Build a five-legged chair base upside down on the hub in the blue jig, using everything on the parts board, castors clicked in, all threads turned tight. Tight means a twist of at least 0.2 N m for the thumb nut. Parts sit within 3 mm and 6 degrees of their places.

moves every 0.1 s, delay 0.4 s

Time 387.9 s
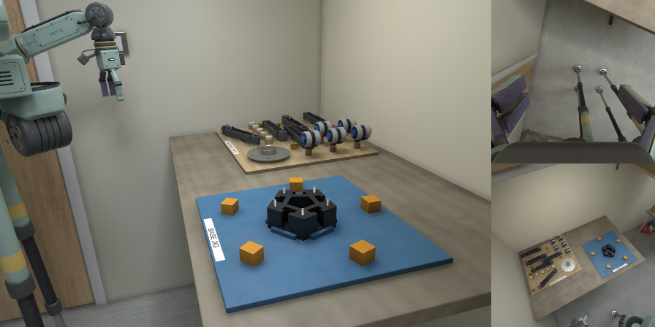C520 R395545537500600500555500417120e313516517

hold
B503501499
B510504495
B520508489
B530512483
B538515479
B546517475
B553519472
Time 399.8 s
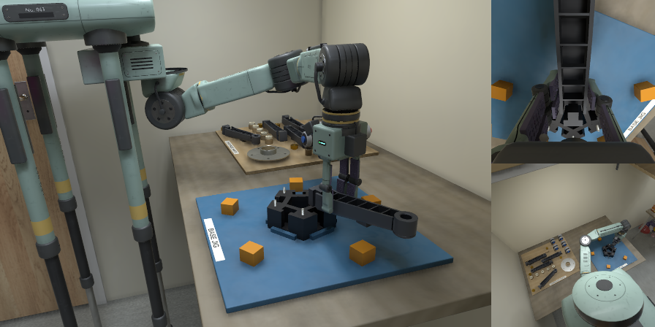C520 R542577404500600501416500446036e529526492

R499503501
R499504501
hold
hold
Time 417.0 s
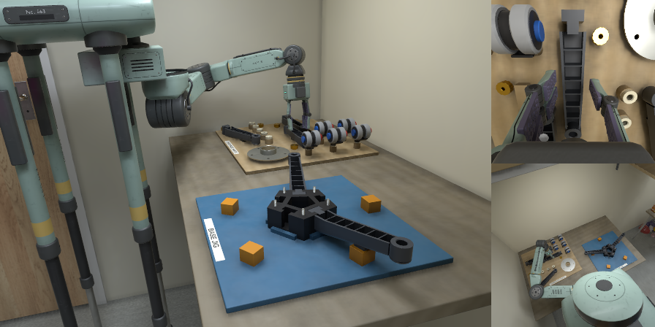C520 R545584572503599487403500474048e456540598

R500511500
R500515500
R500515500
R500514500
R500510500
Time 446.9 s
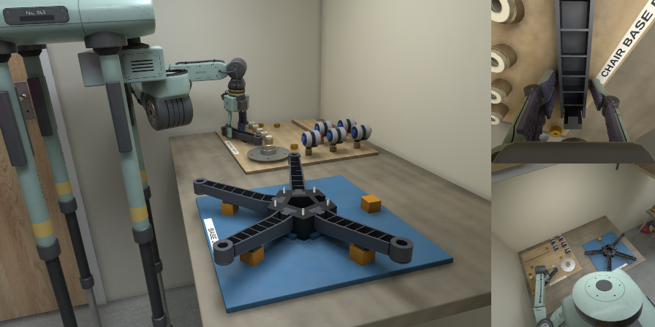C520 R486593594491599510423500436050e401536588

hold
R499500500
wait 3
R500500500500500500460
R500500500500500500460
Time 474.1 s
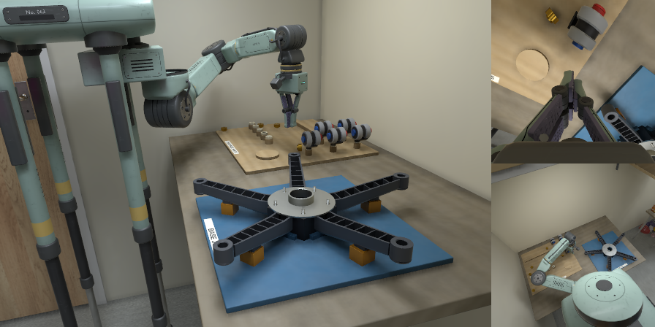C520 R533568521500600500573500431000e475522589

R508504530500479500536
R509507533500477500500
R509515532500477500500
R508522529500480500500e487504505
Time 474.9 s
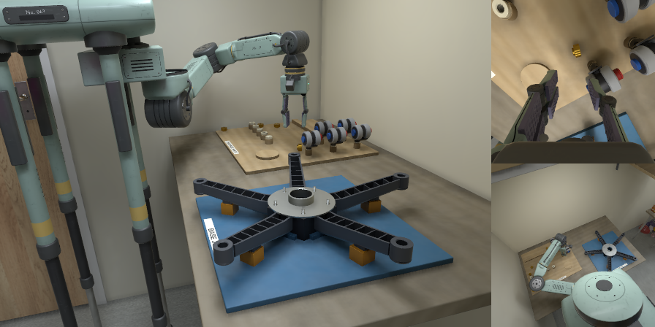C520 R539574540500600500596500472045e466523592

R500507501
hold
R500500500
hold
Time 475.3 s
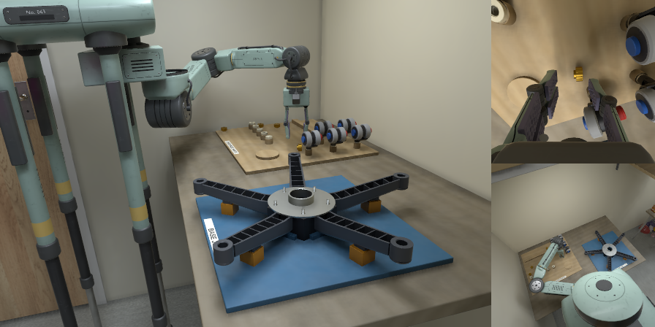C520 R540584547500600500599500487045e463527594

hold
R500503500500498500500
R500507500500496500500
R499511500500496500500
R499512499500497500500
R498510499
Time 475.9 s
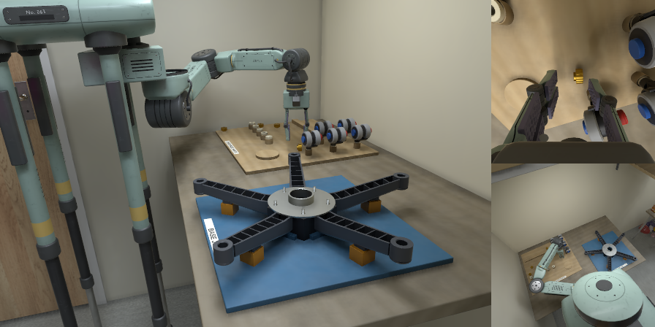C520 R540586547500600500599500487045e463528594

R496507500
R494502501
R494499500
R493498500e494495500
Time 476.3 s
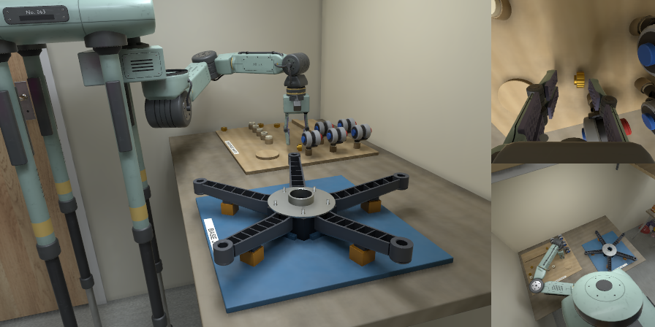C520 R540590547500600500600500493045e463530595

R493498501
R494497501
R496495500
R502491500
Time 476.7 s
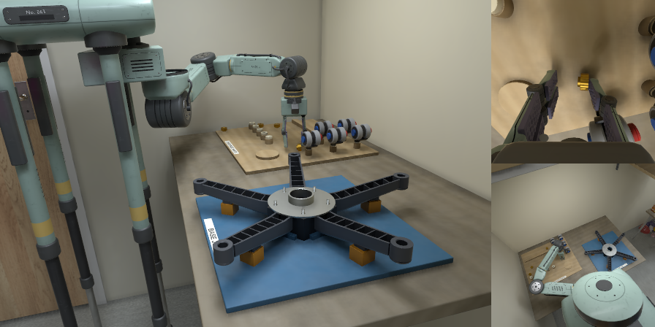C520 R538591547500600500600500493045e461531595

R507487500
R508487499
R506491499
R504495500
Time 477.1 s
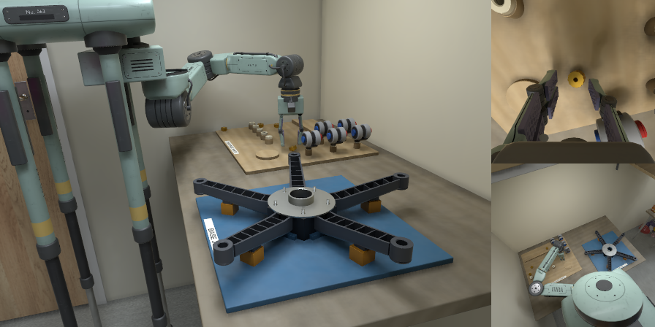C520 R535590547500600500600500493045e459529596

hold
hold
hold
R499503500500501500493
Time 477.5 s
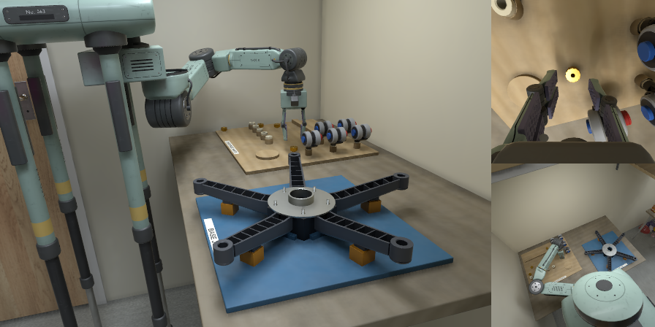C520 R538585547500600500600500493045e461527594

R499507500500502500500
R499513501500503500500
R499517501501503499500
R499518501
R499517500e500505501
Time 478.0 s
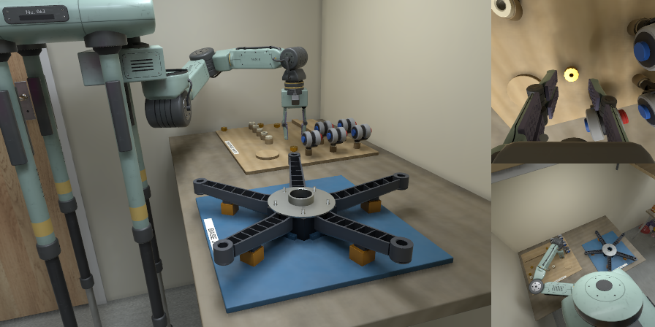C520 R538585547500600500600500492043e462527594

R499512500
R500507500
hold
hold
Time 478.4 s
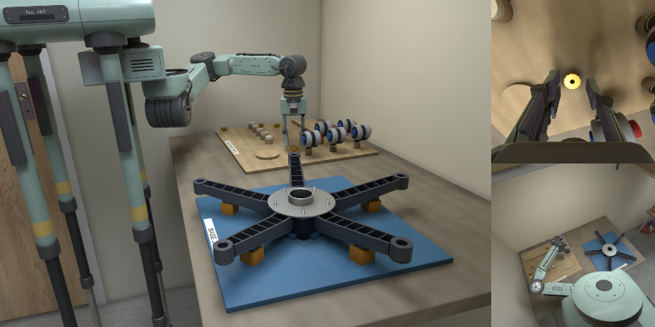C520 R538591547501600501599499489038e461531595

hold
hold
R500500500500500500462
hold
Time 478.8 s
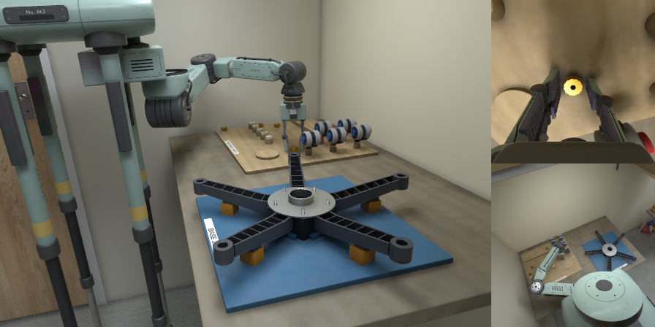C520 R538595547501600501599499489038e461532596

hold
hold
hold
hold
hold
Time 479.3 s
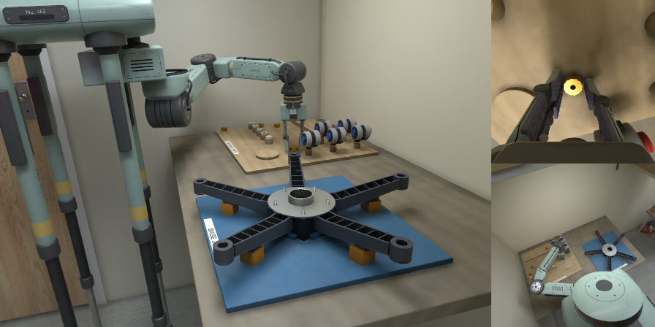C520 R538595547501600501599499489029e461532596

hold
R500499500
R500497500
R500493500
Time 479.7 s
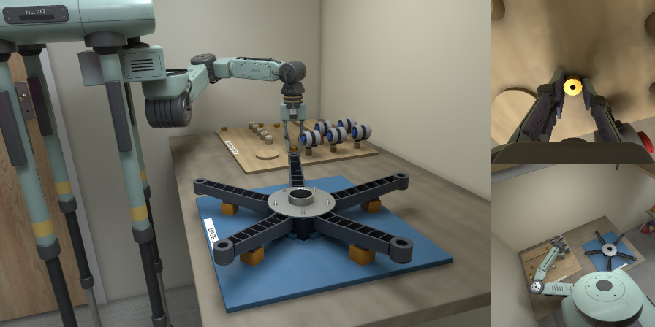C520 R538595547501600501599499489025e461532596

R500484499
R500475496
R500464490500501500500
R500457483500502501500e509477491
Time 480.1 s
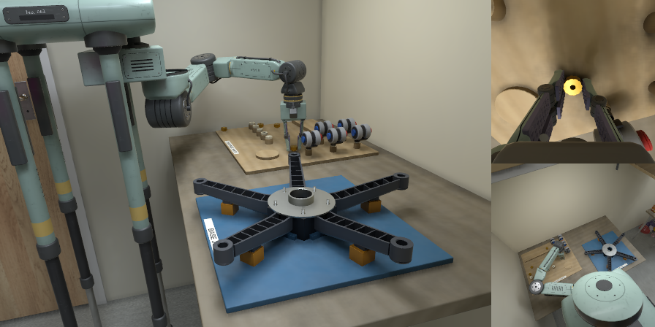C520 R538594547501600501599499489025e461532596

R500461471500503501500e514475489
R500467459500504500500e521477486
R499478450500505500500e528482484
R499488443499505500500e537495484
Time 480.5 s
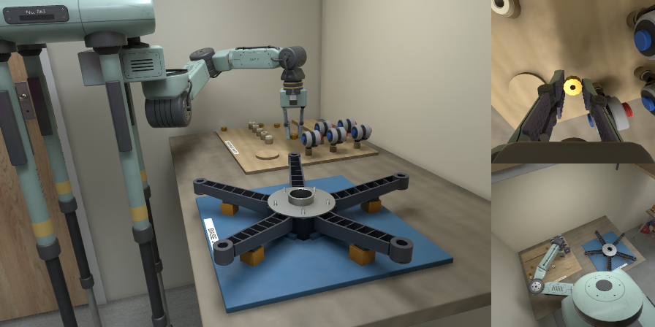C520 R538581544501600501599499488025e462527594

R499494438499505500500e546504481
R499498439499505500500
R499499437499506500500
R499500436500506500500e547498465
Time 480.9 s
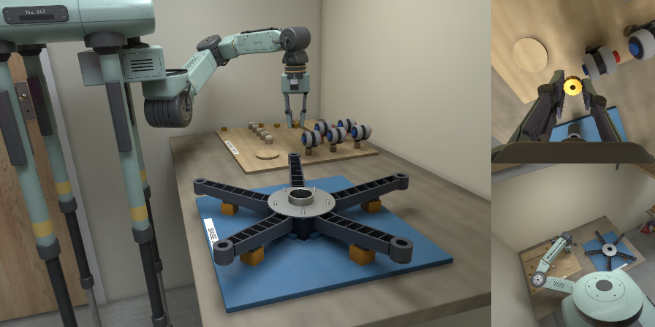C520 R538569525501600501598500482025e471517588

R499501438500505500500e548505462
R499503439499505500500
R499505438499506500500
R499506437499506499500
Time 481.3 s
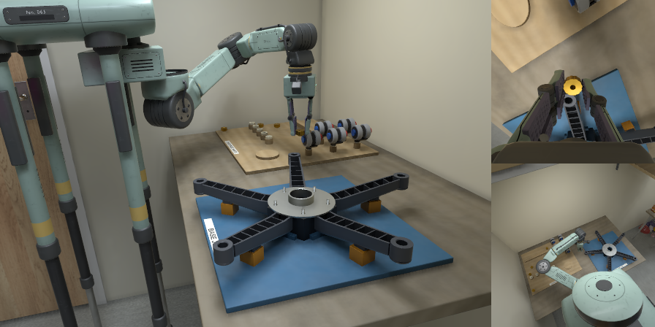C520 R537568497500600501596500473025e491516578

R499507438499505499500
R500507440499505500500e524497448
R500507445499505500500
R500506454499504499500
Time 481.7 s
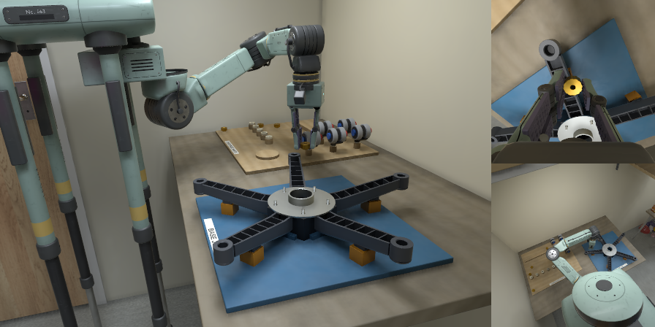C520 R537569469500600501594500465025e511516559

R500505468499503499500
R501503481
R501501491
hold
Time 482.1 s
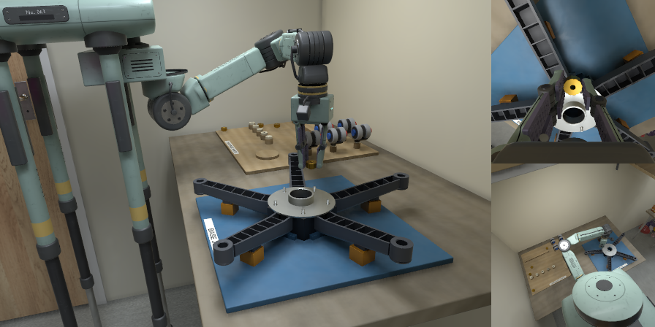C520 R537572444500600501591500458025e522515535

hold
R500500501500501500500
hold
R500500500
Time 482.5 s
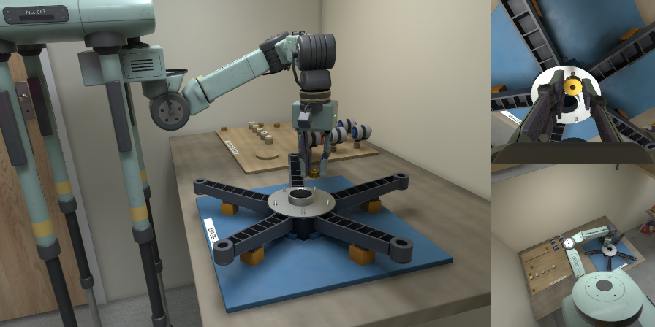C520 R537573436501600500590499457025e525516526

hold
R500501500
R500503500
R500506500500500501500
R500508500
R501508500
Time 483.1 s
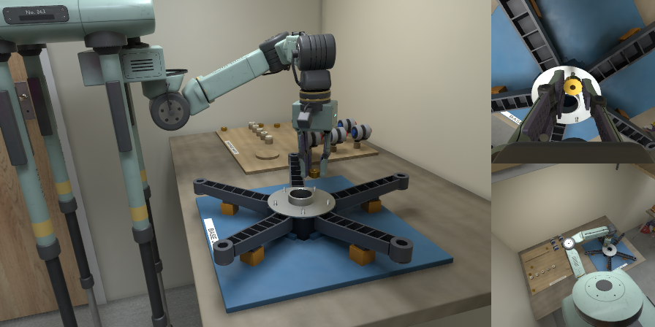C520 R537574437501600500590499456025e525516526

R500508500
R500509500
R500509500e500500500
R500507500
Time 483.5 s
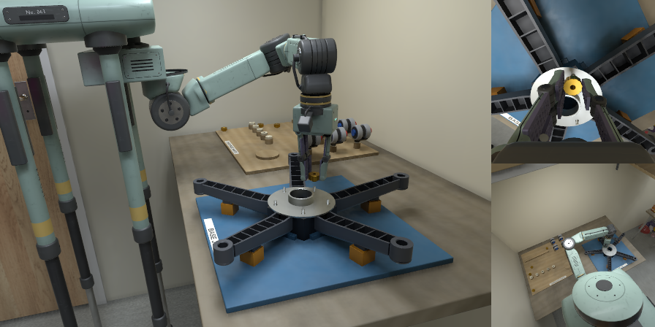C520 R537576437500600500590500456025e526518526

R500505500
hold
hold
R500500500500511500506
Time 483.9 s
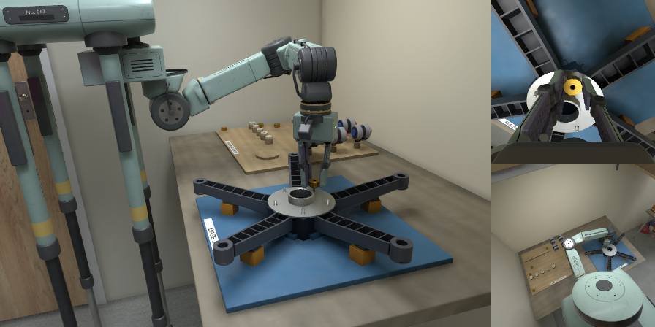C520 R537580437500600500590500456025e526519526

R500500500500525500500
R500500500500538500500e504511500
R500500500500548500500
R500500500500553500500e504514500
